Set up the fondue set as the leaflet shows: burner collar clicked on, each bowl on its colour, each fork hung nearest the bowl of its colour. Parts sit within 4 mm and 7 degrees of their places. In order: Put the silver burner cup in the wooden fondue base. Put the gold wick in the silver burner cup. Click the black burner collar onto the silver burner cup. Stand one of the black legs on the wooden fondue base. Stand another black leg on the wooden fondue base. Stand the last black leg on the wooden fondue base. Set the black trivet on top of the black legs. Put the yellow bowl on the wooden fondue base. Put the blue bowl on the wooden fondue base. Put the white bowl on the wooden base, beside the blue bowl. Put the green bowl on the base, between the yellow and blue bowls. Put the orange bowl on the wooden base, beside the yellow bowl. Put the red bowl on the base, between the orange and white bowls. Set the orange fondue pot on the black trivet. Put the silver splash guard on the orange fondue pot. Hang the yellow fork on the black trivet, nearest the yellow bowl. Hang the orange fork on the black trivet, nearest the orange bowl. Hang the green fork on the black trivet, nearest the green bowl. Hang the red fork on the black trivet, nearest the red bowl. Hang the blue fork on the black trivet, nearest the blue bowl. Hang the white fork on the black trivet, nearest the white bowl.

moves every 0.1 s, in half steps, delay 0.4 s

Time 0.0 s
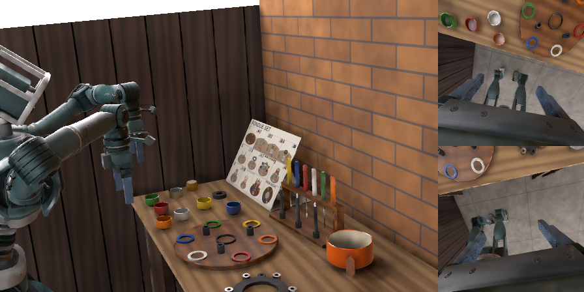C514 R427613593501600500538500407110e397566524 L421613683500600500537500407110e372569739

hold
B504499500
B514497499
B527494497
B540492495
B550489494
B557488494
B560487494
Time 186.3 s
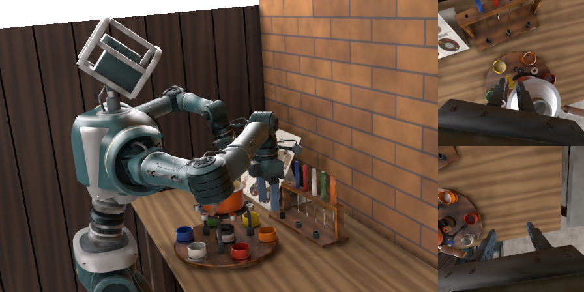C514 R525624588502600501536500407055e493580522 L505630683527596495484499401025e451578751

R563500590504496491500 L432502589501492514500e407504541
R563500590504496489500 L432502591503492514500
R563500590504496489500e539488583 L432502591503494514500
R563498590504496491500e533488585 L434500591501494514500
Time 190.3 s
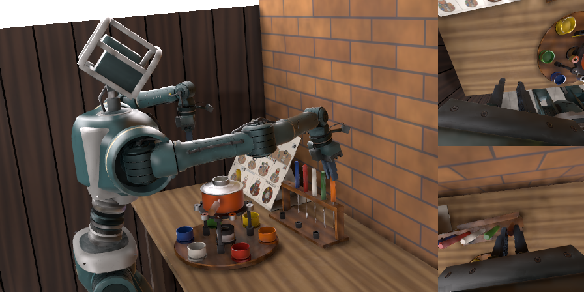C514 R580634663524596512545500411014e519581599 L463625739500600500500500400025e394585766

R492420500
R473436500500498498500
R451454499500496500500
R425474496500492500500
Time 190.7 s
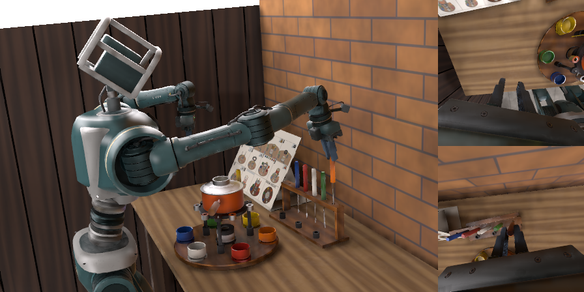C514 R580616663524596513545500411014e517572601 L463625739500600500500500400025e394584766

R407488496500490502500e504476434
R399496496498490502500
R395496497498490502500
R395498499500490502500
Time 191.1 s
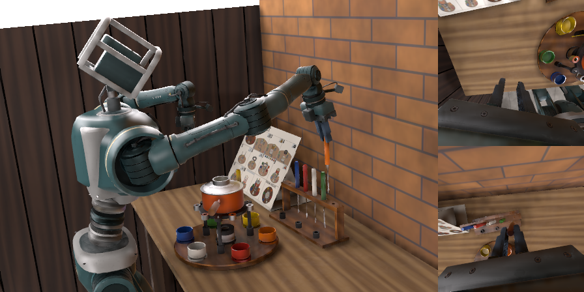C514 R572603663525596513547500412014e517566594 L463625739500600500500500400025e394584766

R395498497500490502500
R397496497500488502500
R397496497498488502500
R395496499498490502500
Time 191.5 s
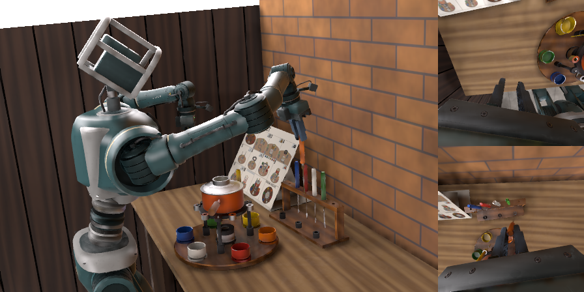C514 R550602663524596515554499416014e517562583 L463625739500600500500500400025e394584766

R399498498500490500500
R416508498500492502500
R440518499500494502500e498494500
R469524501
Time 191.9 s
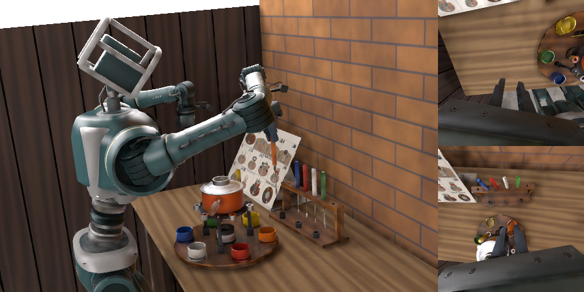C514 R528601662522596516561499420014e515560579 L463625739500600500500500400025e394584766

R490524500
R498518500
R500508500
R500502500
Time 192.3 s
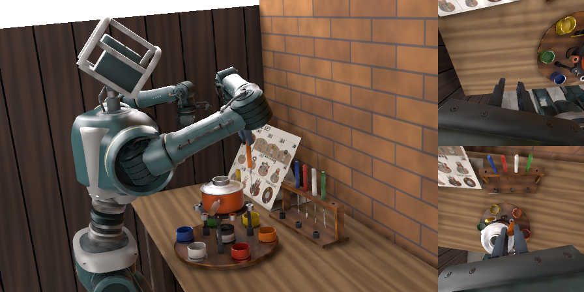C514 R512603661522596518565499424014e515558579 L463625739500600500500500400025e394584766

hold
hold
hold
hold
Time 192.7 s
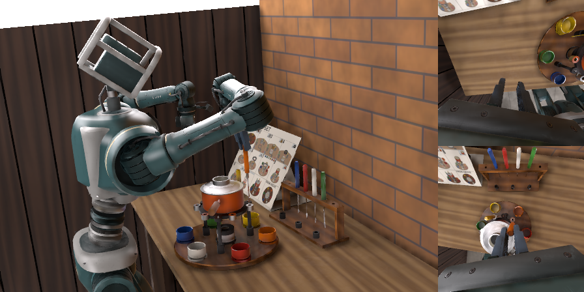C514 R512606661521596518565500424014e515559579 L463625739500600500500500400025e394584766

R503508503
R504518507
R503534505
R500550502
R500570500
R500582500
R500584498
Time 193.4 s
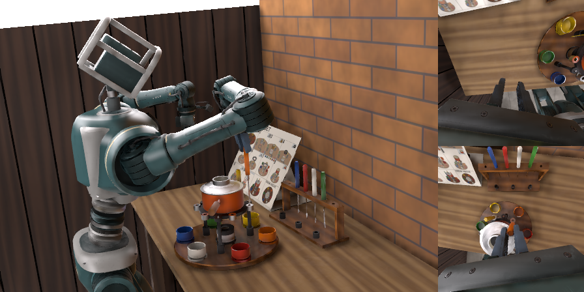C514 R512610663521596518565500424014e516561580 L463625739500600500500500400025e394584766

R498576498
R500552500e505520503
R500528500
R500508500
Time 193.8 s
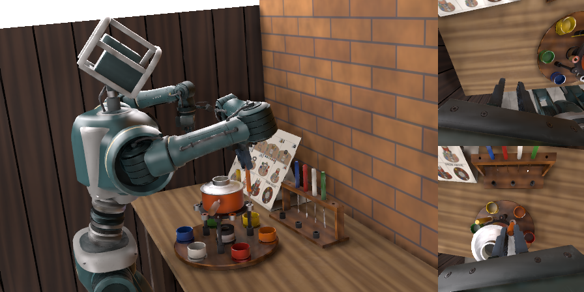C514 R512627663521596517565499424014e519569580 L463625739500600500500500400025e394584766

hold
hold
R500500500500500500512
hold
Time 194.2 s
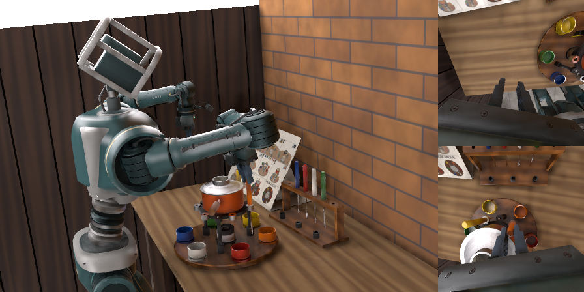C514 R512634663521596518565500424014e519572581 L463625739500600500500500400025e394584766

hold
hold
hold
hold
R500482500
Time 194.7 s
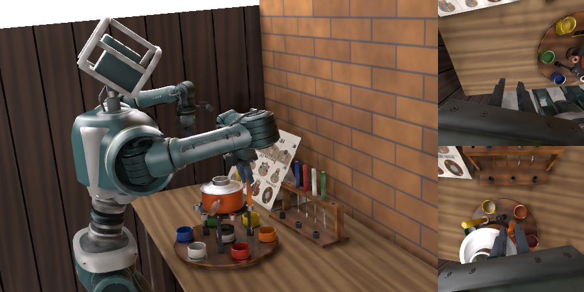C514 R512634663521596518565500424026e519572581 L463625739500600500500500400025e394584766

R502462500500500500505
R515448503
R534448507502504500500
R564466512502508498500
R590486517503510495500
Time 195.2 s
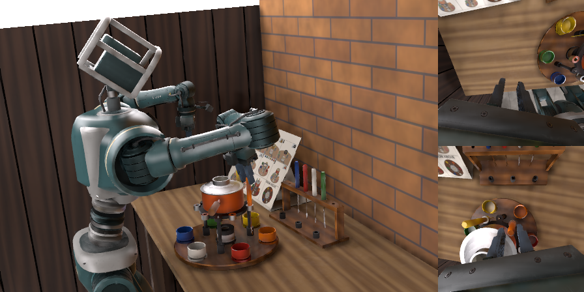C514 R512632663521596518565500424026e519570581 L463625739500600500500500400025e394584766

R604498518503512495500
R609500519503514495500
R607502519503514495500
R607502521505512493500
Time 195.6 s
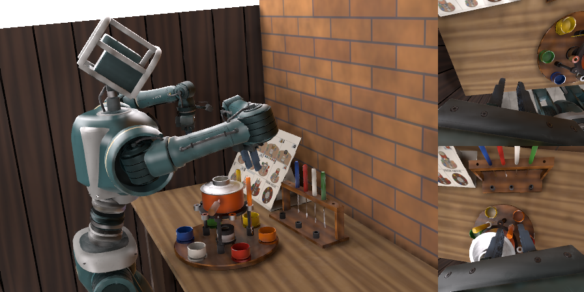C514 R522623664523596518562500421031e519569580 L463625739500600500500500400025e394584766

R609500521505512493500
R605500519503512493500
R590510519503510495500
R573518516503508495500
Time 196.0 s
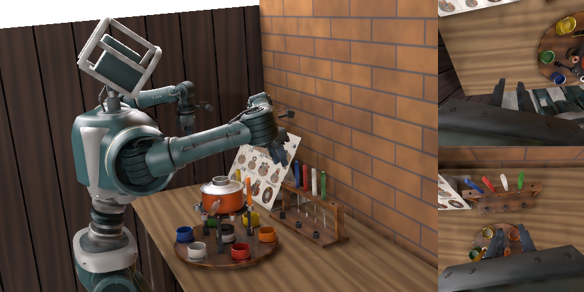C514 R546623668527595517553500415031e519572586 L463625739500600500500500400025e394584766

R546524512
R520522508
R505516505
hold
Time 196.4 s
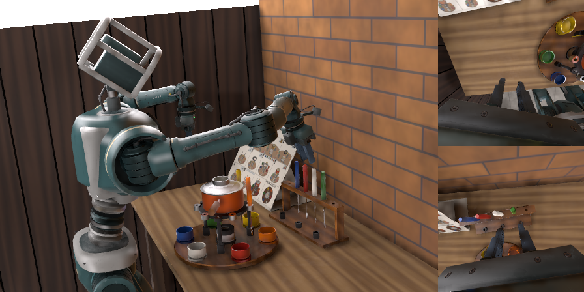C514 R566624672532593517546500411031e519576595 L463625739500600500500500400025e394584766

R500502502
hold
hold
hold
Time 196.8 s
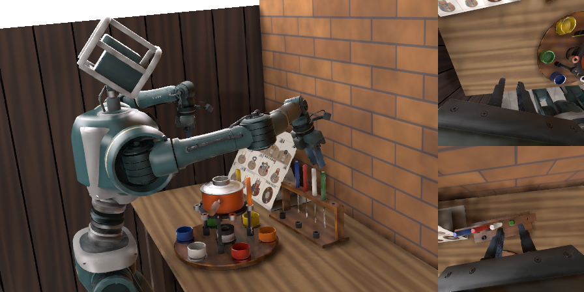C514 R571628673533593517545500411031e519578597 L463625739500600500500500400025e394584766

hold
R504514501
R509528502500502500500
R513544503
R515548505
R511536504
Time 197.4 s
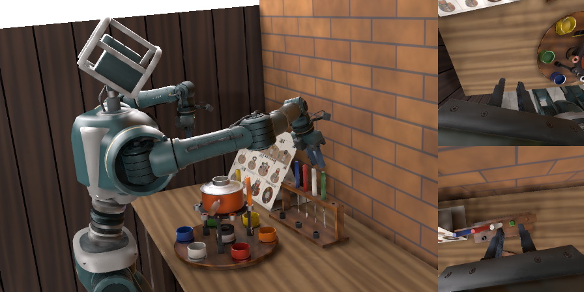C514 R572630674533593517545500411031e519579598 L463625739500600500500500400025e394584766

R507520503500500500469
R504508501
R502506502
hold
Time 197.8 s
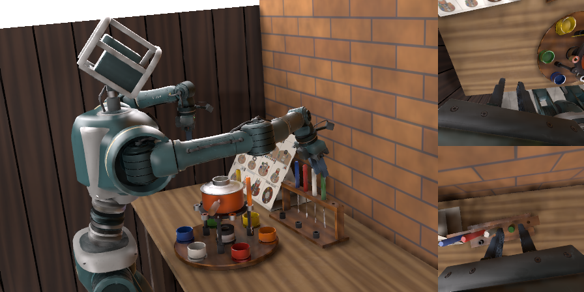C514 R574638674533593517545500411031e519583600 L463625739500600500500500400025e394584766

hold
hold
hold
hold
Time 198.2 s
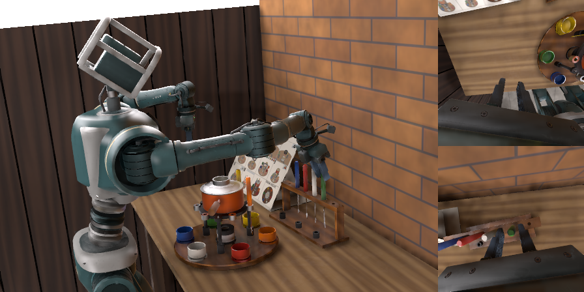C514 R575640675533593517545500411022e519584601 L463625739500600500500500400025e394584766

R500480500
R500460500
R500436500
R500420500
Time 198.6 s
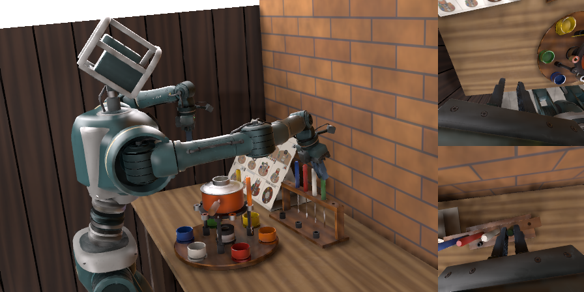C514 R575640675533593517545500411014e519584601 L463625739500600500500500400025e394584766

R500412500
R500412500
R497414503
R492418508
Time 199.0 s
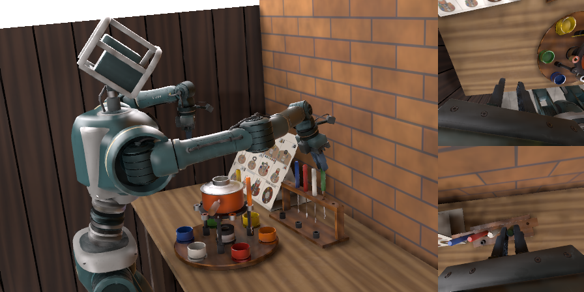C514 R575627675533593517545500411014e518578601 L463625739500600500500500400025e394584766

R477434524
R458452540500500498500
R439468557
R426478564500498500500
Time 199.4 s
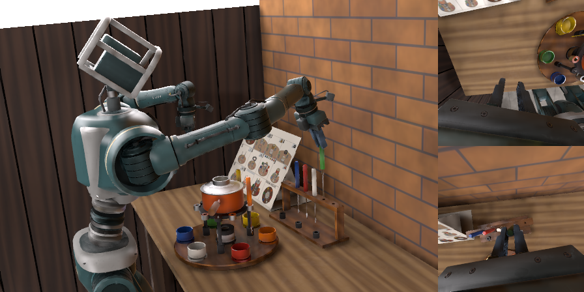C514 R574609675533593517545500411014e516570604 L463625739500600500500500400025e394584766

R418486562
R413488552500498500500e482476520
R409492541
R405496532500498500500
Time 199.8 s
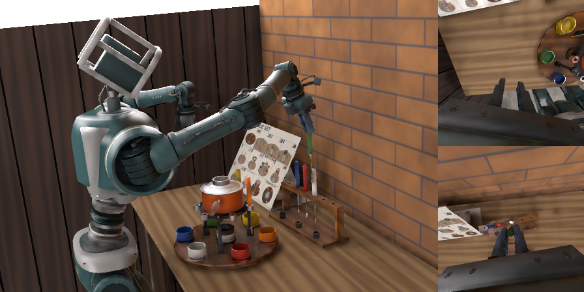C514 R562601686533593517545500411014e512565611 L463625739500600500500500400025e394584766

R399500523
R397498515500498500500
R394500512
R395500509500498502500
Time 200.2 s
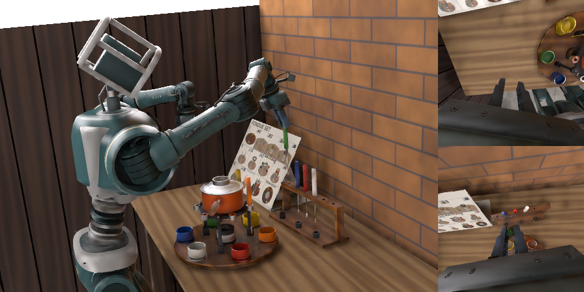C514 R542599696534593517546500411014e509560614 L463625739500600500500500400025e394584766

R398500502500496502500
R400500494
R400500482500498500500
R401500471
